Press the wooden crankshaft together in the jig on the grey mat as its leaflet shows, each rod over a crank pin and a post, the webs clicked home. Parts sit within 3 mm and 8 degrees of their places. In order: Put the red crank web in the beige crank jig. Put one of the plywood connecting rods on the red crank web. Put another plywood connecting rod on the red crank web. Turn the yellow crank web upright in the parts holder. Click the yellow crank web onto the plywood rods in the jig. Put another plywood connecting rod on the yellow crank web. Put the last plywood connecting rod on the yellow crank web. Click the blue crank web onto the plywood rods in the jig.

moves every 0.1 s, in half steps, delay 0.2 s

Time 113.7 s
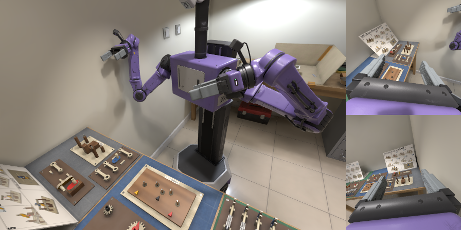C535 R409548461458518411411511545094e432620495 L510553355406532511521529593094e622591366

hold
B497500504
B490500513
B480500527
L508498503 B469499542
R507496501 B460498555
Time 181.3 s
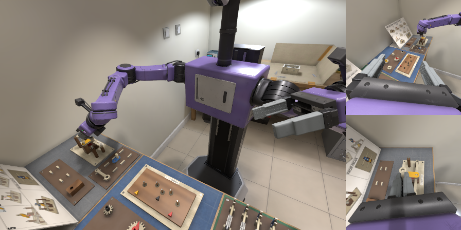C535 R396603371430566528538500593008e436564438 L544553316405532500510529595094e654591341

R499522503
R499512503500502500500
hold
hold
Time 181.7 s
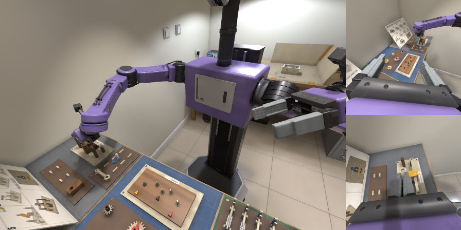C535 R395607372435566539552500586008e437565434 L544553317405532500510529595094e654591341

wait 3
R500502500
R500504500
R500508500
R500512500
R500516500
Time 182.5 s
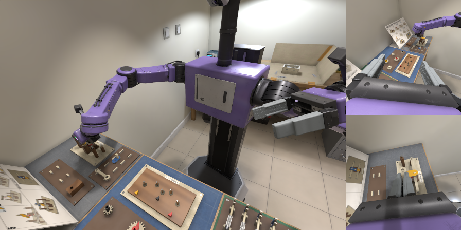C535 R395608372435566539552500586008e437566434 L544553317405532500510529595094e654591341

R500516500
R500518500
R500516500
R500512500
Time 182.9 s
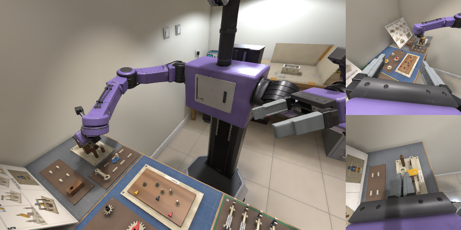C535 R395610372435566539552500586008e437567434 L544553317405532500510529595094e654591341

hold
hold
hold
R500506500
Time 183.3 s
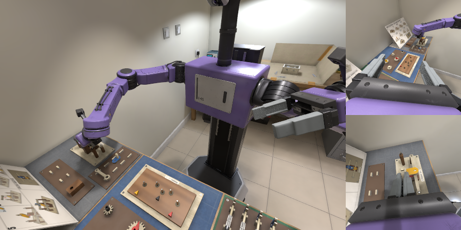C535 R395612372435566539552500586008e437568434 L544553317405532500510529595094e654591341

R500512500
R500516500
R500516500500500500513
hold
hold
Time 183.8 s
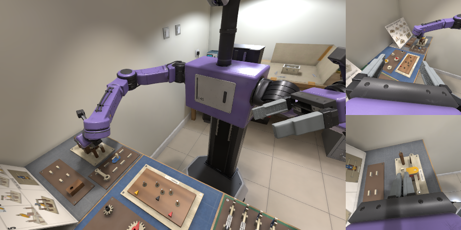C535 R395614372435566539552500586008e437569433 L544553317405532500510529595094e654591341

hold
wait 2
R501484502
R502466499500496500500
R511448486500478500500
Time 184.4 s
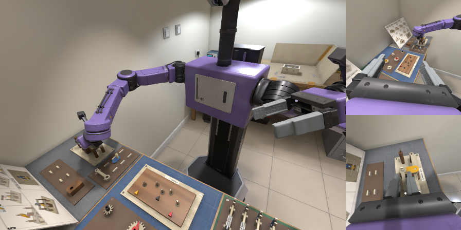C535 R395615371435566539552500586021e437569433 L544553317405532500510529595094e654591341

R523446472500454500540
R534458459500432500540
R542476451500418500540
R546492447500412500537e478530564
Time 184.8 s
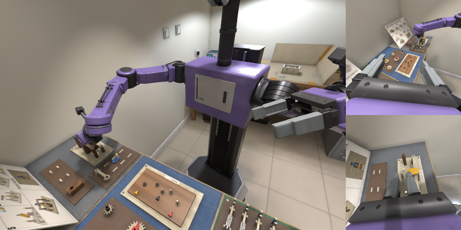C535 R397607369431566529539500592042e435566438 L544553316405532500510529595094e654591341

R549502443500410500500e480542568
R552510444500410500500
R554516445500410500500
R557522446500410500500
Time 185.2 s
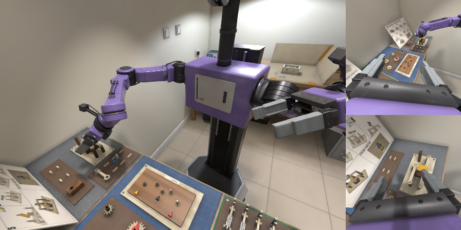C535 R404606360425566493491500600094e432571448 L544553317405532500510529595094e654591341

R557528446498410501500
R560536447497410499500
R559542452497414499500
R550548460499428498500
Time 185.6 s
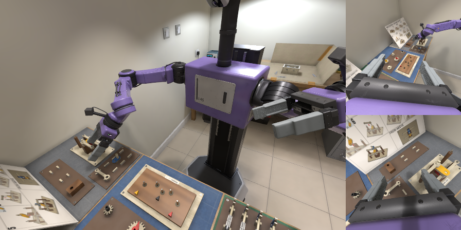C535 R413609351437566458444499583094e431578458 L544553317405532500510529595094e654591340

R536548473499448498500
R519536485500470500500
R508522494
hold
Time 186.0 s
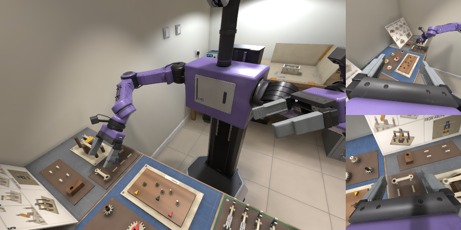C535 R421616345458566437417500555094e431582463 L544553317405532500510529595094e654591340

R500502500499498498500
R500500500
hold
R500500500500500500500
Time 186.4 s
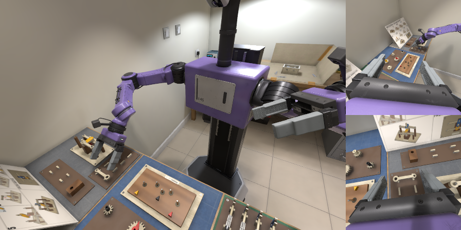C535 R422618345461566436415500552094e431582463 L544553317405532500510529595094e654591340

hold
hold
R494520492
R490538483
R485550476
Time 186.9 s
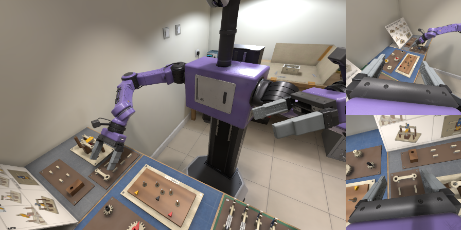C535 R422618344461565435415500552094e431583463 L544553317405532500510529595094e654591340

R487546475e505526478
R490536483
R492526488
hold
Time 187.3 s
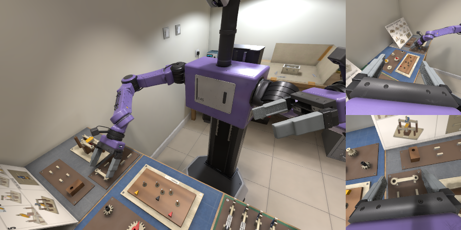C535 R419626341461566436415500552094e432586460 L544553316405532500510529595094e654591341

R497506497
hold
R500500500500500500460
R500500500500500500460
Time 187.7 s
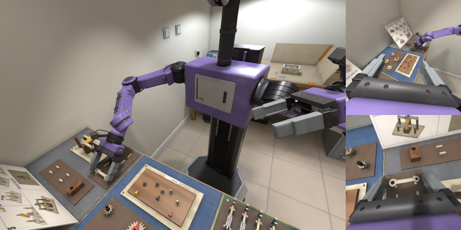C535 R419628340461566436415500552094e432587459 L544553317405532500510529595094e654591341

R500500500500500500460
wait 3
R500500500500500500460
R500500500500500500490
R500500500500500500490
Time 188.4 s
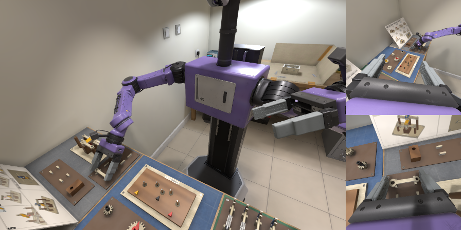C535 R419628340461566436415500552081e432587459 L544553317405532500510529595094e654591341

R500500500500500500490
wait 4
R501488502
R499472503
R491444510
R479422521
R459412540
R439416560
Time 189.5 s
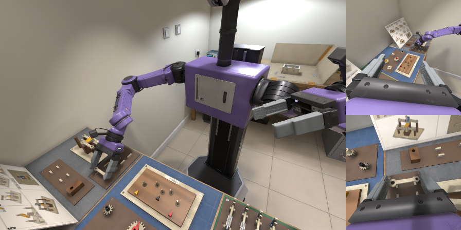C535 R418623340461565435415500552081e432584460 L544553316405532500510529595094e654591341

R425430577
R414442587
R409456591e510484581
R406468593e513490573
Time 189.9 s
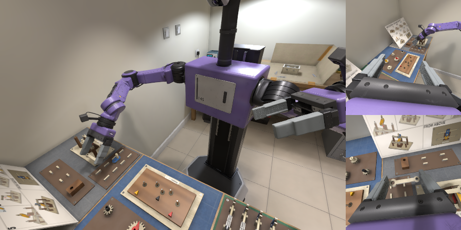C535 R409610350461566435415500552081e432578471 L544553317405532500510529595094e654591341

R404476593e516494570
R404486593
R415498584
R431512570502502499500
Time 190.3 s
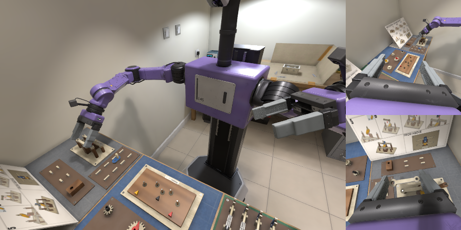C535 R394604365461566436415500552081e434577483 L544553317405532500510529595094e654591341

R456520544
R479524522
R494518507
R499510503
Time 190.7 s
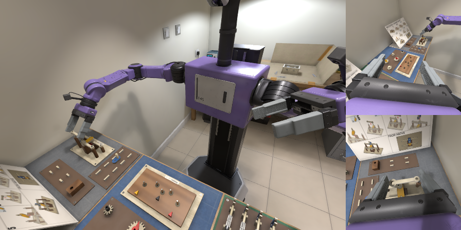C535 R383606376461566436415500552081e436577489 L544553317405532500510529595094e654591341

hold
hold
hold
hold
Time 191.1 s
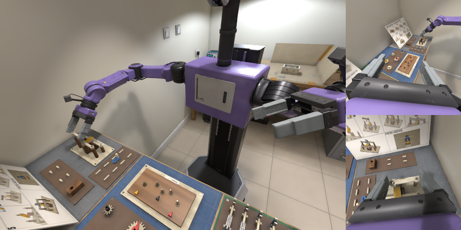C535 R382608376461566436415500553081e436577489 L544553317405532500510529595094e654591341

hold
R500502500
R500504500
R500508500
R500512500
R500514500
R500514500
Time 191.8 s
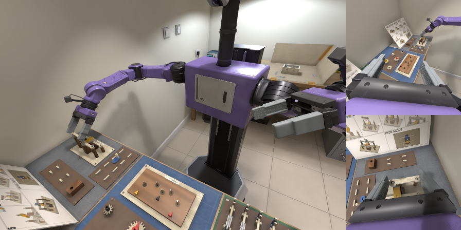C535 R382609376461566436415500553081e436577489 L544553317405532500510529595094e654591341

R500514500
R500514500
R500516500
R500514500
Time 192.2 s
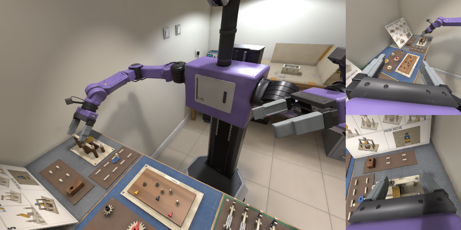C535 R382611376461566436415500553081e436577489 L544553317405532500510529595094e654591341

hold
R500506500
hold
hold
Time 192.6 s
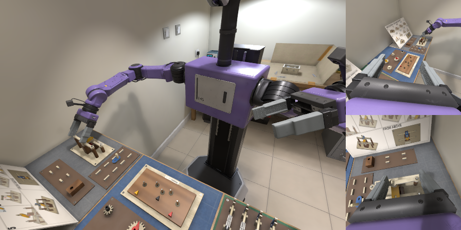C535 R382613376461566436415500553081e436578489 L544553317405532500510529595094e654591341

R500502500500500500512
hold
hold
hold
hold
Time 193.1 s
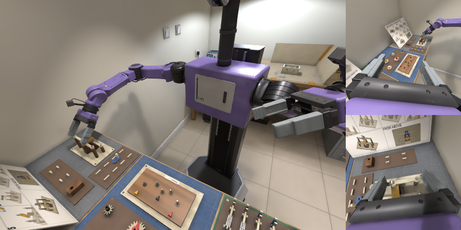C535 R382613376461566436415500553093e436578489 L544553317405532500510529595094e654591341

hold
R500484500
R504466498500502500500
R518444492500516500500
R537436484499536503469
R557446475499556503500
R569464467498572505500e479496433
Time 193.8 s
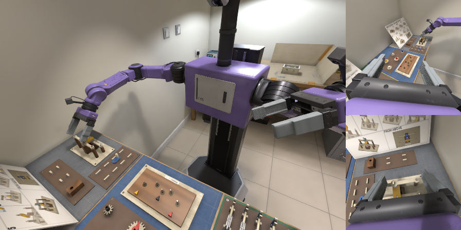C535 R384608376458566438417500556093e436576488 L544553317405532500510529595094e654591341

R577484466496580506500e476498401
R579496467494584507500e477494379
R584504467494584507500e482484361
R587510470497584508500
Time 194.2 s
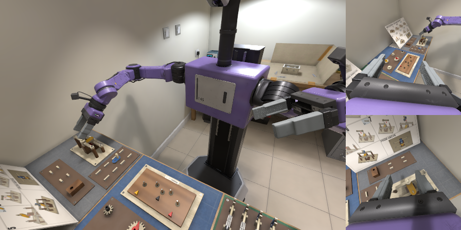C535 R394602371437565458444499583062e432576475 L544553317405532500510529595094e654591341

R592520470499584507500
R592526470501584506500
R592534470501584508500
R594540471501584508500
